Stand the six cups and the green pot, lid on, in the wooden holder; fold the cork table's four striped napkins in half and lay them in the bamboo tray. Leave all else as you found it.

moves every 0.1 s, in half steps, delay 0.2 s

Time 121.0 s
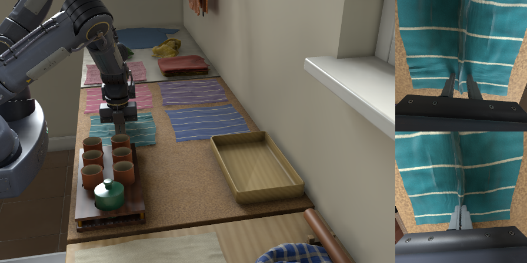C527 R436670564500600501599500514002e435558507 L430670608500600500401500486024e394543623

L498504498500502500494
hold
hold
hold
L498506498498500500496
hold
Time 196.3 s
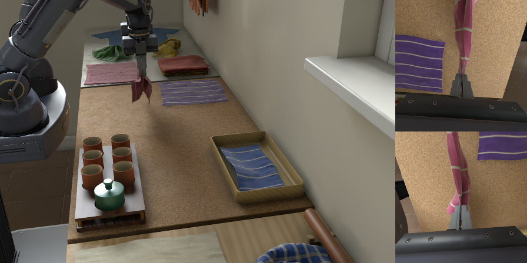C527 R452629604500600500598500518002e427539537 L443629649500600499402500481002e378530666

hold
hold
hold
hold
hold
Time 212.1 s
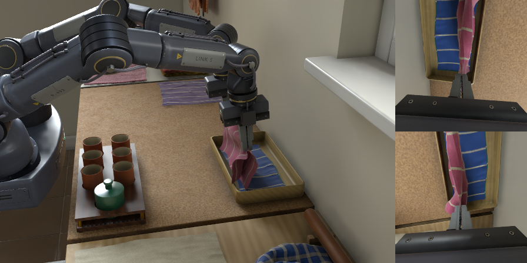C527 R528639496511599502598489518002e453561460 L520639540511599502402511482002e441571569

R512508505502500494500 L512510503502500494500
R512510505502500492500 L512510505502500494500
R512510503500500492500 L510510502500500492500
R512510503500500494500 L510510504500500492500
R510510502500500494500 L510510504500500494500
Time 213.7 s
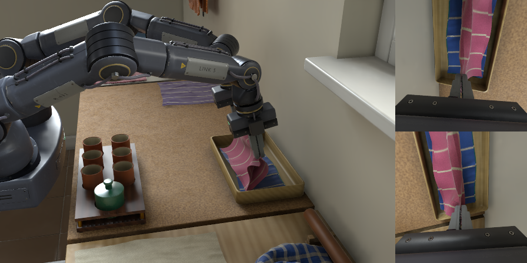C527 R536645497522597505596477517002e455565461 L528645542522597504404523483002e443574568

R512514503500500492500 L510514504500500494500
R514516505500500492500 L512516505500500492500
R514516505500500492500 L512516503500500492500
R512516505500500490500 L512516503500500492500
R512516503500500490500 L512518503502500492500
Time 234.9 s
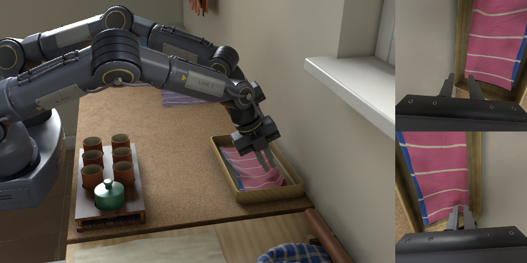C527 R543656500540591507590459517003e457568462 L541649545545589508412546484029e443577567

R496510502
R498510502
R500510502
R502510502
R502508502
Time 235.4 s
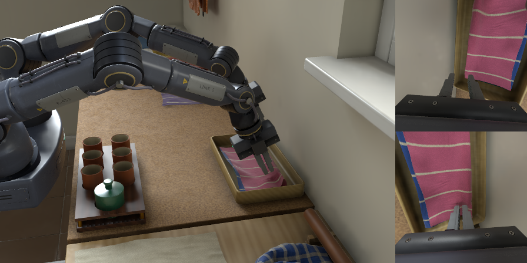C527 R543659501539592507590460517006e458570462 L541649545545589508412546484029e443577567

R504506500500500498500
R506506502
R508506502500500498500
R508504504
R508502502500500498500
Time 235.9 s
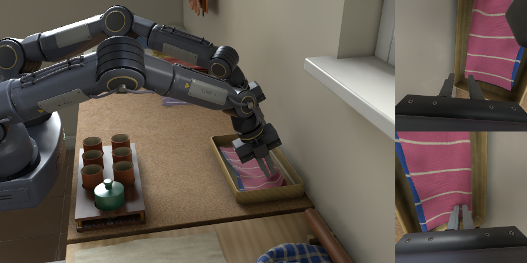C527 R545661501540591507590459516006e459572463 L541649545545589508412546484029e443577567

R508502502500500496500
R510502502
R510502504
R510502504500500498500
R508502502
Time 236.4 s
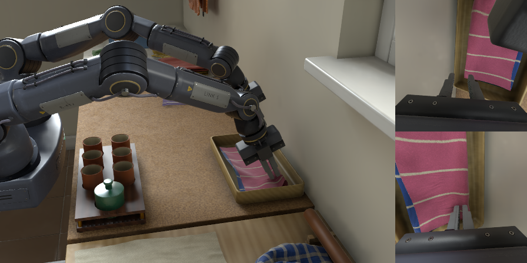C527 R547663501542591508589458516006e460574464 L541649545545589508412546484029e443577567

R508502502500500496500
R508502502
R510502504
R510502502500500498500
R508500502500500498497
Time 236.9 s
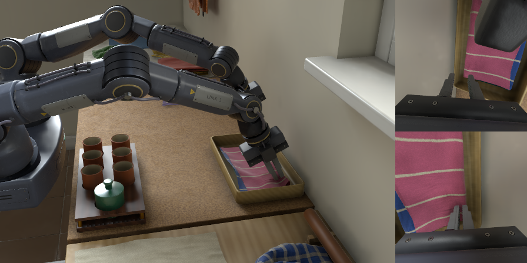C527 R550664502543590508588456516006e461577465 L541649545545589508412546484029e443577567

R504500502500500498500
hold
R498498502500500500509
hold
hold
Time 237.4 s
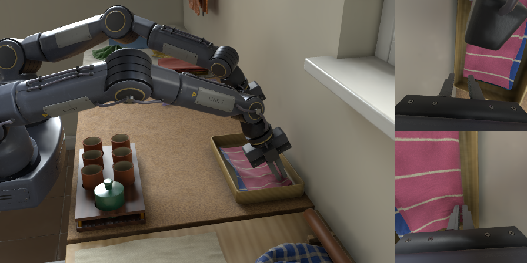C527 R552664502544589508588455516002e462579466 L541649545545589508412546484029e443577567

hold
hold
hold
R496488500 L490496503498500502500
R496476500 L482492505498500506500
R494462500 L470488506498500510500
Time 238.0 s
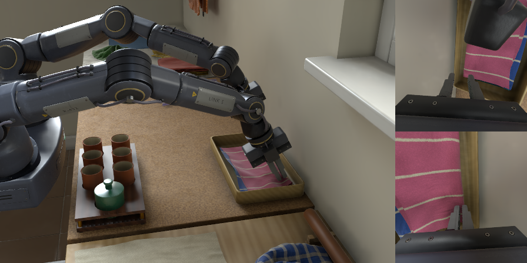C527 R552664502544590508588455516005e462579466 L541649545545589508412545484029e443577567

R492454502 L464490506497500512503
R490448501 L463490510497500512500
R486450503500500502505 L463494510497500514504
R476460505500500506500 L463498512497500514500
R464472508498500510510 L461500514497500514500
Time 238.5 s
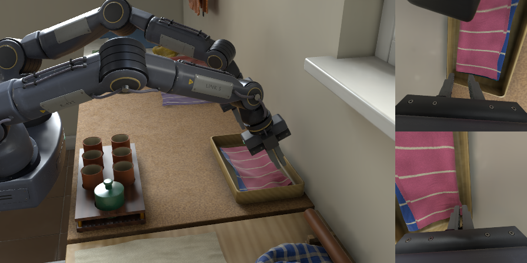C527 R551654502544589508588455516005e460573465 L534647547536593506409537483033e442572571

R453484512497500516500 L459500516497500514500
R449492513497500518506 L459500514497500514504
R447496513495500518500 L461500514497500512500
R445496515495500518505e496492502 L459502514497500512500
R443498517497500518500 L459500516497500514500
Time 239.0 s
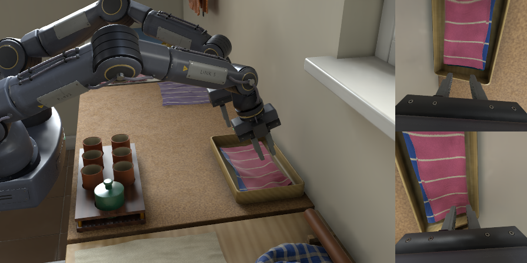C527 R541649505533594506593466517021e457567465 L525648550525597504405525482037e440568576

R447498513497500516505 L459500514497500514504
R445498515497500518500 L459498516497500512500
R445496515495500518506 L459500516497500512500
R445496513495500518500 L461500516497500512500
R445496513497500516505 L459500514497500514503
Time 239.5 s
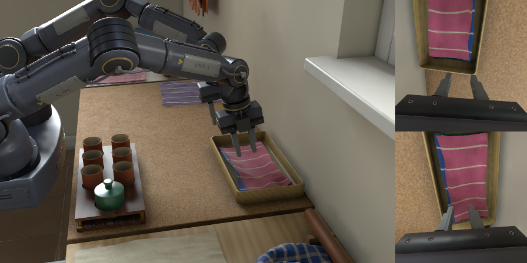C527 R527649509519598504597481518036e456563465 L515648554514599502403514482041e438564581

R445496515497500516500 L459500514497500514500
R447496515497500516503 L461500514497500512500e495500522
R457496512497500514500 L467500512498500510500e497502520
R468498506497500512500 L475500511500500508500
R482498505 L486498503
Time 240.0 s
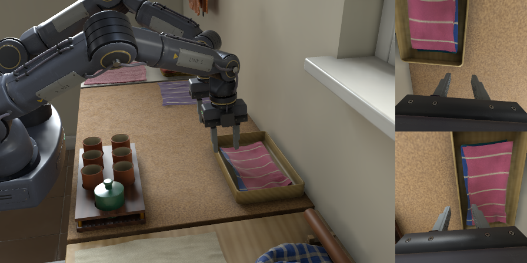C527 R514648513504600501598495518045e454561467 L505648558503600500402503482044e436561586

hold
R498498500
hold
L498498500
B500506501
B501516502
B501529503
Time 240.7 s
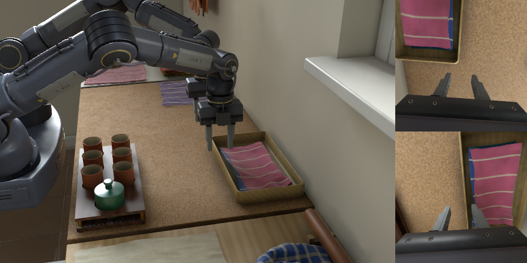C527 R511648513500600500598500518045e454561467 L503648559500600500402500482044e435561588

B502541505
B502551507
B502558508
B502563508
B502567508
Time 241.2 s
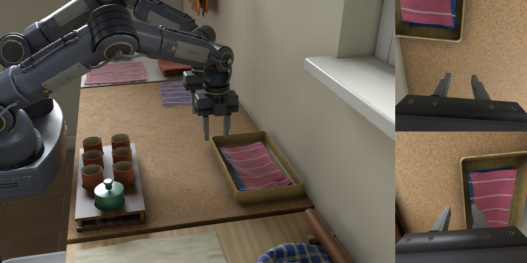C527 R509648531500600500598500520045e453561485 L500648577500600500402500480044e432561605

B502569509
B502567509
B502566509
B502559508
B502553507
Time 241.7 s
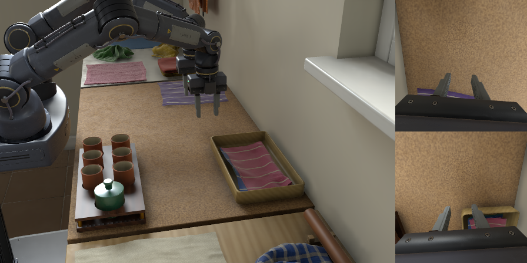C527 R504648570500600500597500523045e448561521 L493648615500600500403500477044e424561641

B502543506
L498498496500500500500 B501533505
B501520503
B500509501
L500498494
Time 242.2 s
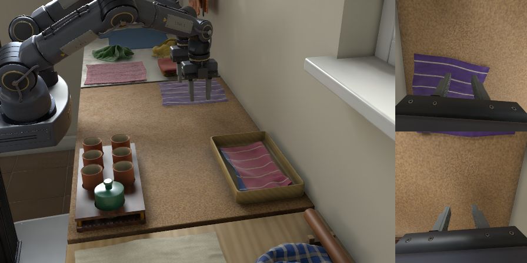C527 R499648599500600499597500525045e445561549 L487648644500600500403500475044e418561668

hold
L498498500
hold
hold
hold
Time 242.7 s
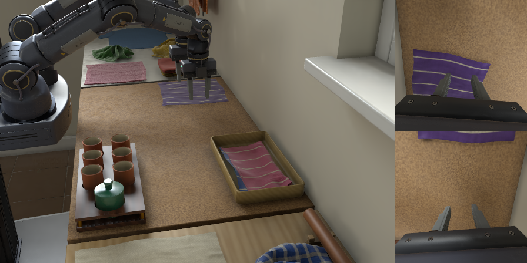C527 R498648601500600500597500525045e444561551 L487648645500600500403500475044e417561670

hold
R497498512 L497500512
R495500528500502500503 L499500528500502500503
R494502546500504500500 L498500548500504500500
R493502556500504500504 L499500558500504500504
R491502564500504500500 L499502562500504500500
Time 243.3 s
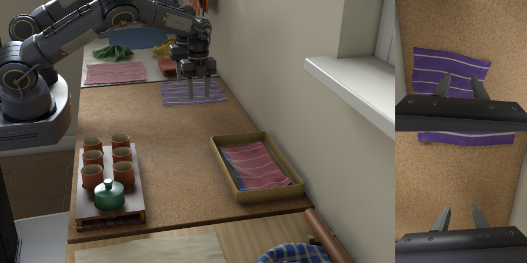C527 R498648604500600500597500525045e445561553 L487648648500600500403500475044e417561671

R491502564500504500505 L499502564500504500500
R491502564500504500500 L497502564500504500500
R491502562500504500500 L499500564500504500504
R491502564500504500500 L499502564500504500500
R493502562500504498503 L499502562500504500500
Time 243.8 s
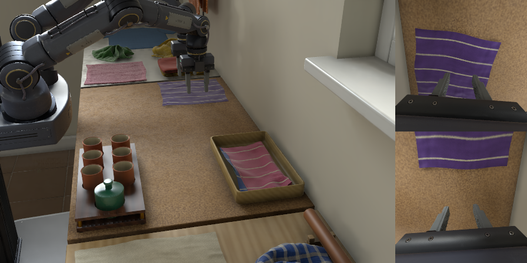C527 R497649619500600500598500521051e446565565 L487649664500600500402500479048e415562679

R493502564500506498500 L499502564502504500500
R491502562 L497502564502506500504
R491508560502506500500 L497508560
R493516556502506500500 L499516558500506498500
R496532546 L500530548
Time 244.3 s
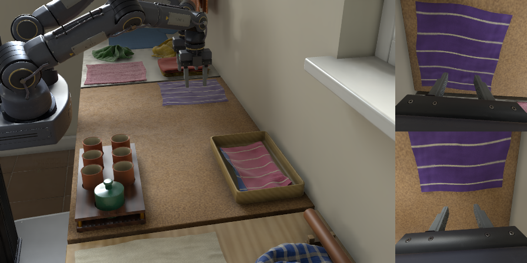C527 R495650636500600499599500517054e445571579 L488650680500600500401500483056e413565686

R494546534500500500503 L498546536
R495556518500500500500 L499556518
R498558506 L498558506
R498548500 L498548500
R498534496 L498534498
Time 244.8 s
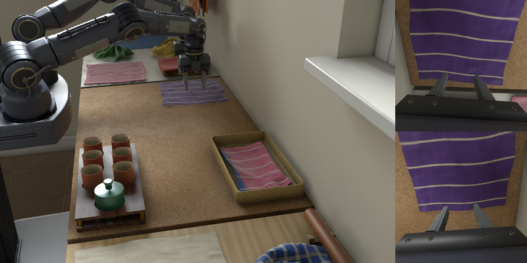C527 R494660647500600500599500514054e444581589 L488660692500600500401500486056e414572690

R498516496 L498516498
R498506496
hold
hold
hold
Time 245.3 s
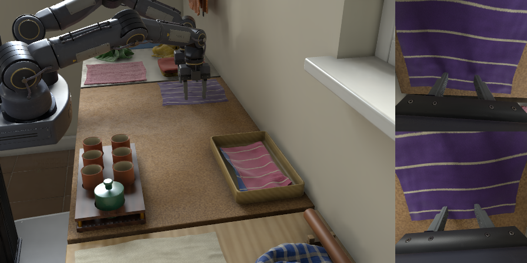C527 R494668647500600500599500514057e445585590 L488668692500600500401500486056e416576691

hold
hold
hold
L498498496
R498498496
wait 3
L498498500
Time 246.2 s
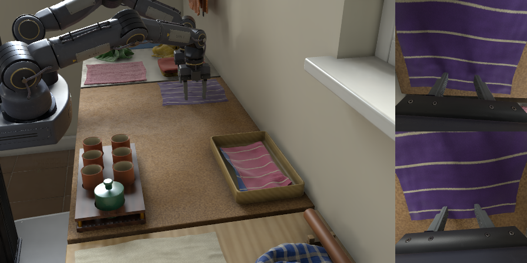C527 R494668646500600500599500514057e445585590 L488668692500600500401500486056e416576691

R496506502 L496506504
R494514506 L494516510
R492520508 L491520512
R494518506 L492518510
R496512502 L494512504
R496512500500500500497
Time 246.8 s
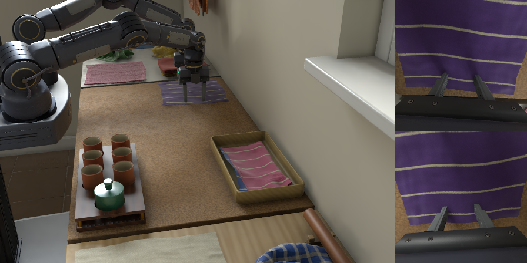C527 R494670648500600500599500514057e445587591 L487670693501600500401500486056e416578692

L496512504
R496510500 L496510504
R496510500500500500490
R498508500 L496508504
R498508500500500500509
